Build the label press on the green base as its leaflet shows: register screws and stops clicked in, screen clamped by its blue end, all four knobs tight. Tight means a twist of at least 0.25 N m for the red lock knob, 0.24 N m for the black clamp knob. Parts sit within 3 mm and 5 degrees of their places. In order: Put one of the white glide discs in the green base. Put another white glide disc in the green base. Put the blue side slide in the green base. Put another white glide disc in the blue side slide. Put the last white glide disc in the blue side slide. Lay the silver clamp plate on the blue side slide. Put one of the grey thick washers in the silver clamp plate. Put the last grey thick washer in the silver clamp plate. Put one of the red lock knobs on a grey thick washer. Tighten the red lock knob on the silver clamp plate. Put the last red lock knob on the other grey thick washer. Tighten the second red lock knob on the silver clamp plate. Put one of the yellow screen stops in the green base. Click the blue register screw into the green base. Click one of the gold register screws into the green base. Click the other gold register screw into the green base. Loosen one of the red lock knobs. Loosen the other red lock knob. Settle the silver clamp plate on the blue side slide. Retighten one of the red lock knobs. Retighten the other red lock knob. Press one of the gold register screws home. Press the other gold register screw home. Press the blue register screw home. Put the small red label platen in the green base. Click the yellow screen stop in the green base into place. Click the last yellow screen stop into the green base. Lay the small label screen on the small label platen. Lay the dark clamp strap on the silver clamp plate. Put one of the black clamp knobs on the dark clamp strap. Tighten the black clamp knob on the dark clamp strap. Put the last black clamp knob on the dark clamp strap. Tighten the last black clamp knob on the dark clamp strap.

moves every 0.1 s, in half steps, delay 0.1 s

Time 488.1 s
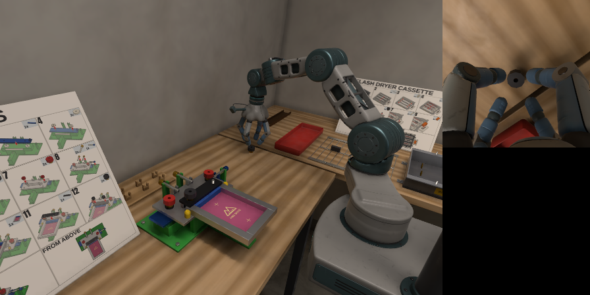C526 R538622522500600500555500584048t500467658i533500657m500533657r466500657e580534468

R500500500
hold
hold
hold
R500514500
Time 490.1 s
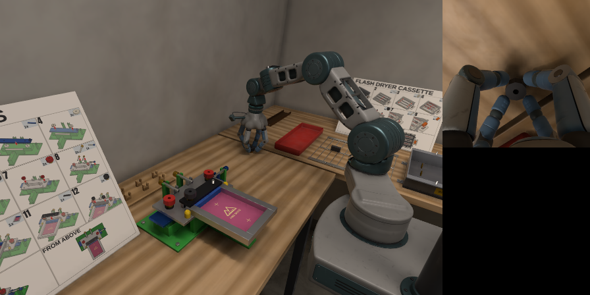C526 R538631522500600500555500584034t500474658i527500657m500527657r473500657e578536469

Rt500506500i495500500m500495500r505500500
Rt500501500i495500500m500500501r505500500
Rt500504497i494500497m500494497r506500497
Rt500509495i487500493m500486493r513500493
Rt500513494i482500490m500481490r518500490
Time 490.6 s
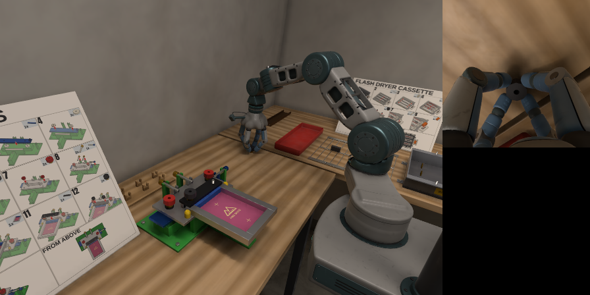C526 R538631522500600500555500584028t500477657i523500658m500524658r477500658e578536469

Rt500511495m500482491
Rt500511495m500483492r517500492
hold
hold
R491492480
R483486456
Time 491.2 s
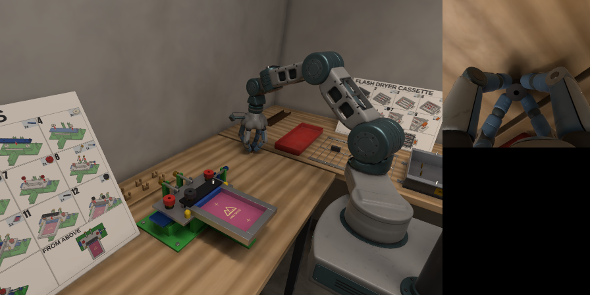C526 R538631521500600500555500584025t500478657i522500657m500523657r478500657e578536469

R471476431500496500500
R465470413500488500500
R460466400500470500500e501466443
R456462391498452499500e502470442
R455462390498436499500
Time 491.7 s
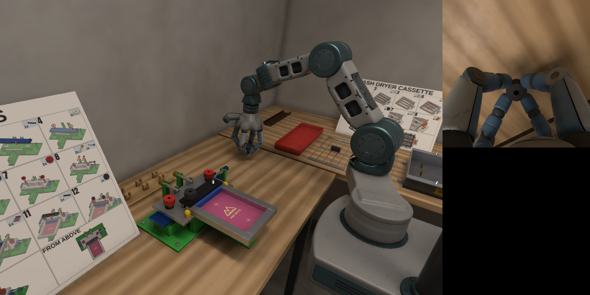C526 R529624500499600501541500591025t500478657i522500657m500523657r478500657e579528458

R455464390498428499500
R455464392498424499500
R457464396498422499500
R458466399498420499500
R458466399498420499500
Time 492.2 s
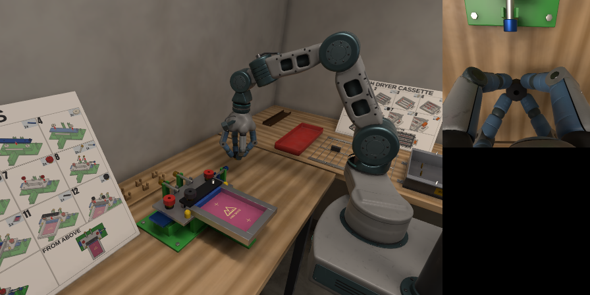C526 R518614471500600500474500596025t500478657i522500657m500523657r478500657e578521444

R457464396498422499500
R457464394498424499500
R455464392500428500500
R454464391500436500500e480500468
R456466395498452499500
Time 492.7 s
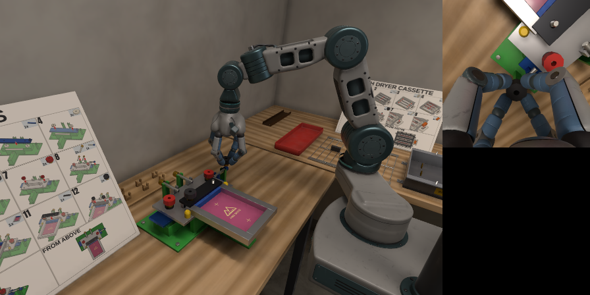C526 R507604442500600501417499556025t500478657i522500657m500523657r478500657e575517433

R461468406498468499500
R470476426497482501500
R478482445
R490490472500500500500
hold
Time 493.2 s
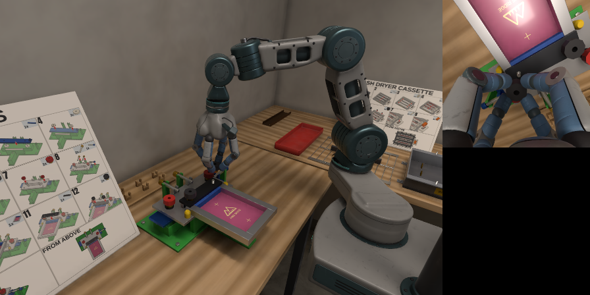C526 R499597422500600500407500537025t500478657i522500657m500523657r478500657e569517427

hold
hold
hold
hold
R501510498
R499522497
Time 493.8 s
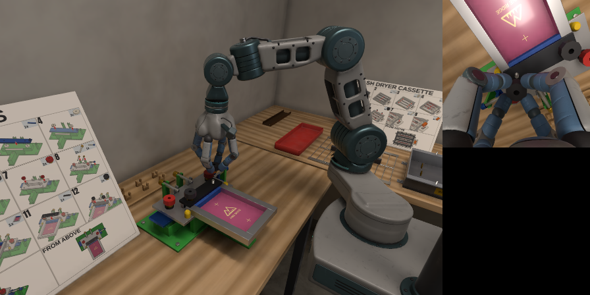C526 R498597421500600500407500538025t500478657i522500657m500523657r478500657e569517427

R499524497
R498520499
R500514500
R500510500
R500506500
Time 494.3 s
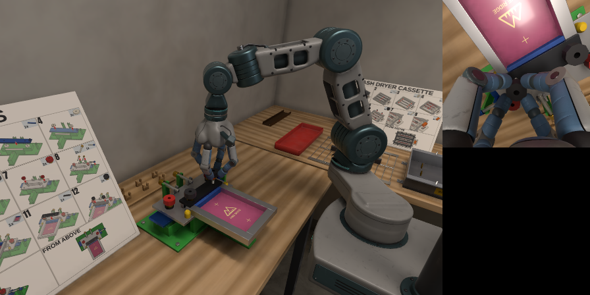C526 R498603421500600500407500538025t500478657i522500657m500523657r478500657e567518426

hold
hold
hold
R500502500
R500506500
R500508500
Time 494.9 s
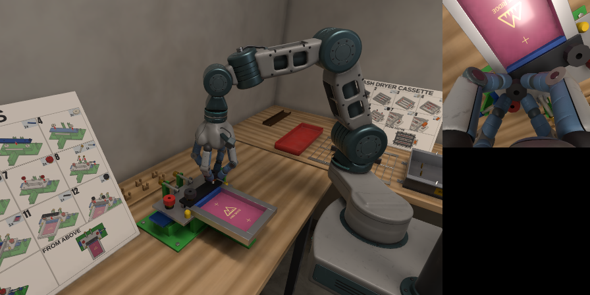C526 R498604421500600500407500538025t500478657i522500657m500523657r478500657e567518426

R502508501
R502510501
R500510500
R501508498
R500500500
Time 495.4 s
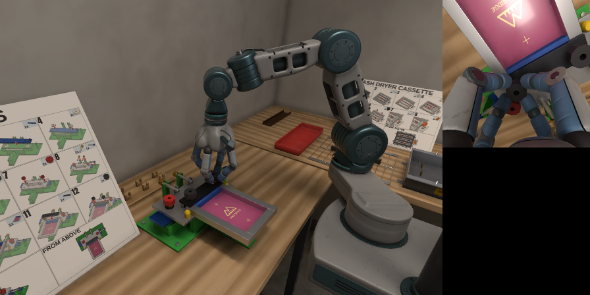C526 R498606421500600500407500538025t500478657i522500657m500523657r478500657e567519426

hold
hold
hold
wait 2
R501500498500546500500i482500491m500481490r519500490
R501500498500590500500t500511495i481500491m500480490r520500490
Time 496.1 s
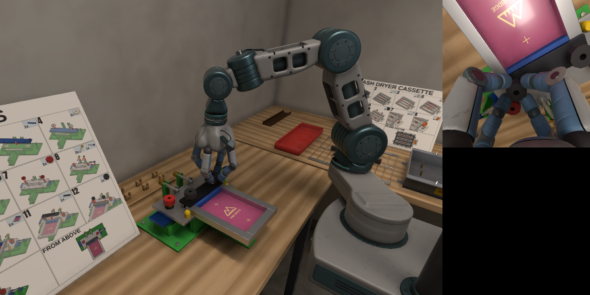C526 R498606421500600500409500541025t500478657i522500657m500523657r478500657e567519426

R501500498500608500500t500512495i481500490
R501500498500610500500
R501500498500610500500
R501500498500610500500
R501500498500610500500e502504501
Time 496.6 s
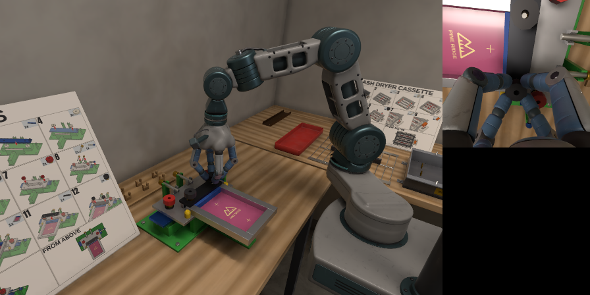C526 R498606421500600500485500599025t500478657i522500657m500523657r478500657e567518426

R501500498500610500500
R501500498500608500500
R501500498500608500500
R501500498500610500500
R501500498500602500500
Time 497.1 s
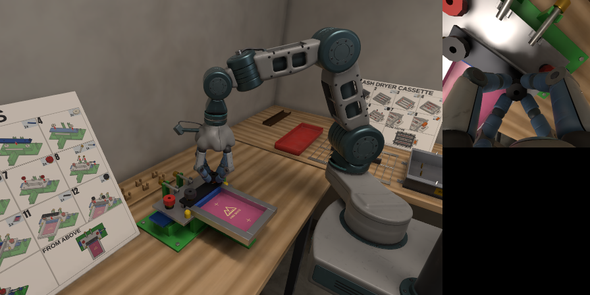C526 R498606421500600500576500565025t500478657i522500657m500523657r478500657e567518426

R501500498500564500500
R501500498500524500500
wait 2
Rt500509496i485500493m500485493r515500493
Rt500503499i495500498m500495498r505500498
Rt500499500i501500500m500501500r499500500
Rt500497500i503500500m500503500r497500500
Rt500495500i505500500m500505500r495500500
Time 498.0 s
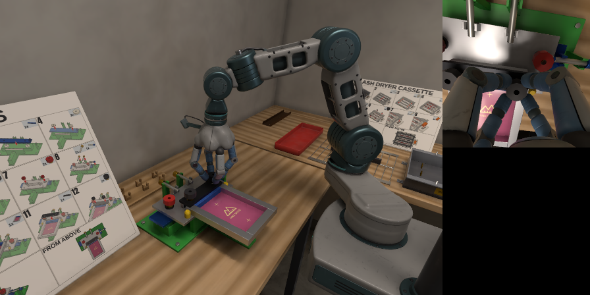C526 R498606421500600500595500531027t500477657i523500657m500524657r477500657e567518426

Rt500493500i506500500m500506500r494500500
Rt500495500i505500500m500504500
Ri502500500
R500500500500492500500
R502500501500454500500
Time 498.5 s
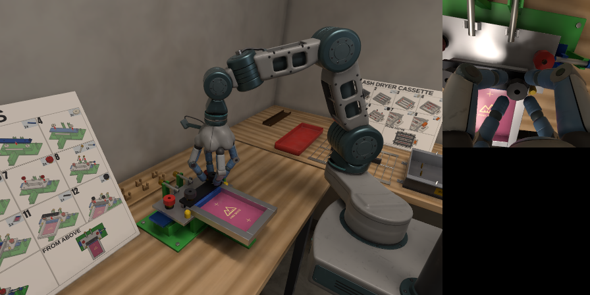C526 R498606421500600500595500531041t500470657i530500657m500530657r470500657e567518426

R501498503500414500500
R499498502500394500500
R499500502500390500500
R500500500500390500500
R500500500500390500500e503508502
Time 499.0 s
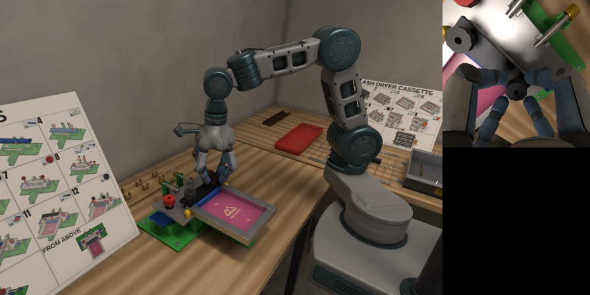C526 R498606421500600500549500587041t500470657i530500657m500530657r470500657e566518426

R500500500500388500500
R500500500500388500500
R498500499500390500500
R500500500500390500500
R502500501498390499500
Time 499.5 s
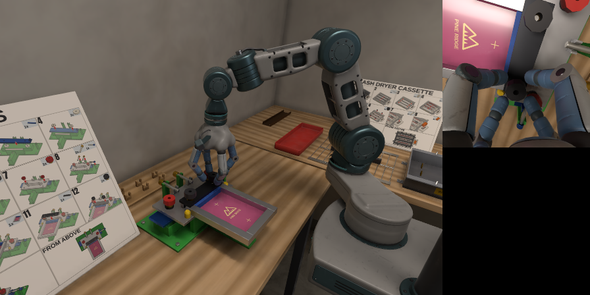C526 R498606421500600500451500587041t500470657i530500657m500530657r470500657e567518426

R500500500498390499500
R498500499500390500500
R500500500500390500500
R500500500500390500500
R500500500500388500500e502506501
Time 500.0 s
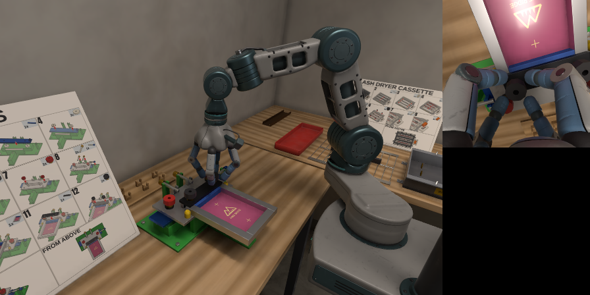C526 R498606421500600500400500504041t500470657i530500657m500530657r470500657e566518427

R501500498500388500500
R502500501500390500500
R497500501500390500500
R498500499500390500500
R501498498500390500500
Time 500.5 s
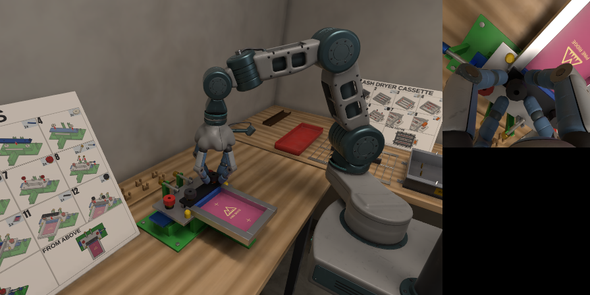C526 R498606421500600500445500416041t500470657i530500657m500530657r470500657e566518427

R500500500500390500500
R500502500500390500500
R500502500500396500500t500504500i496500500m500496500r504500500
R502500501500434500500
R500500500500476500500t500504500i496500500r504500500
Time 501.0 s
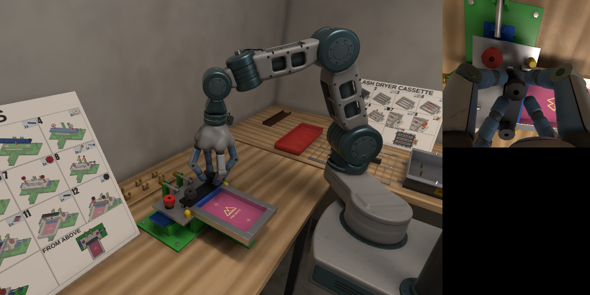C526 R498606421501600500542500409039t500471657i529500657m500529657r471500657e566518426

R500500500t500504500i496500500m500496500r504500500
Rt500504500i496500500r504500500
Rt500504500i496500500m500496500r504500500
Rt500502500i496500500m500496500r504500500
Rt500499500i501500500m500499500r499500500
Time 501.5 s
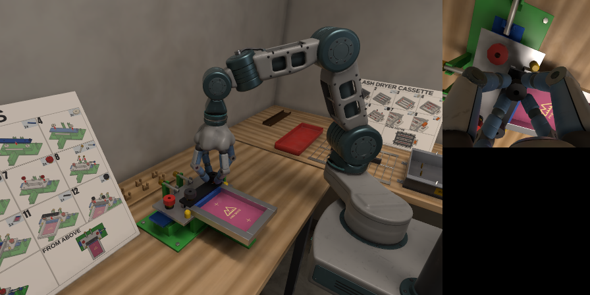C526 R498606421501600500551500414027t500477658i523500658m500523657r477500658e566518426

Rt500505498i493500497m500493497r507500497
Rt500511495i485500492m500486493r515500492
R500500500500508500500t500515493i479500489m500480490r521500489
R500498500502546501500
R500498500502586501500t500513494e506504502
R500498500500606500500
R500498500499610502500
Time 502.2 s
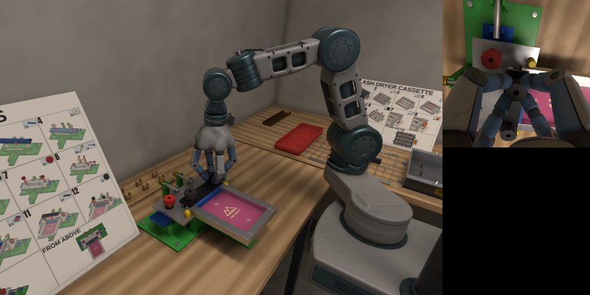C526 R498606421500600501521501402024t500479657i522500657m500521657r479500656e566518426

R500498500500612500500
R500498500500612500500
R500498500500612500500
R500498500500610500500
R500498500500610500500
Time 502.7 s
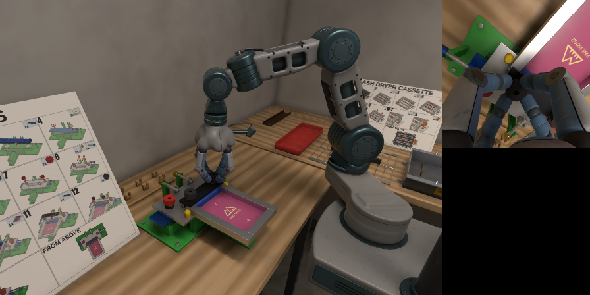C526 R498606421500600500427500432024t500479657i521500656m500521657r479500656e566518426

R500498500500610500500e503506502
R500498500500612500500
R500498500500612500500
R500498500500610500500
R500498500500610500500
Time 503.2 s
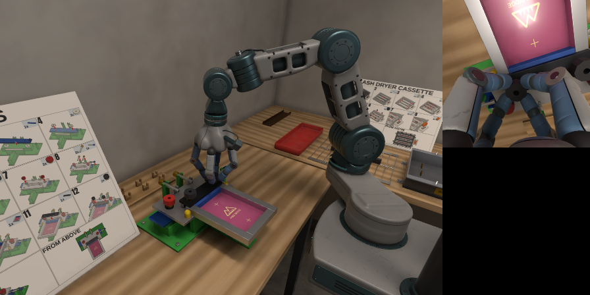C526 R498606421500600500404500527024t500479657i521500656m500521657r479500656e566518426

R500498500500612500500
R500498500500612500500e503504502
R500498500500610500500
R500498500500610500500
R500500500500610500500
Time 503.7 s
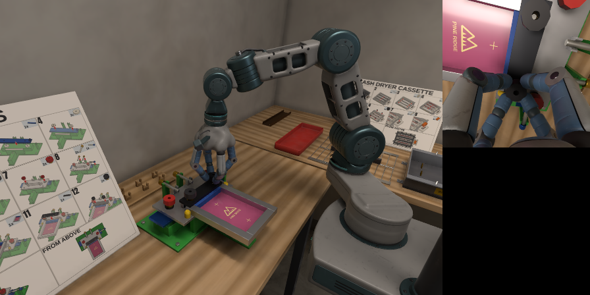C526 R498606421500600500473500596024t500479657i521500657m500521657r479500656e566519426

R500498500502612501500
R500498500500612500500
R500498500500610500500
R500498500500610500500e503504502
R500500500500604500500
